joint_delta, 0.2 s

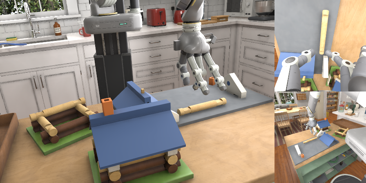R joints -57 54 -33 91 23 53 -27, 565 332 126, 1 0 -100, 93 36 1, 33, tips 0 -29 175, 30 125 157, 0 27 178, -30 122 159. Torso joints 867. Base. Camera 1346 147 410, -93 -1 -36, 2 100 -7

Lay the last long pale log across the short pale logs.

R494545516453516495536501t500500500i500500500m500499500r500503497 B500500500
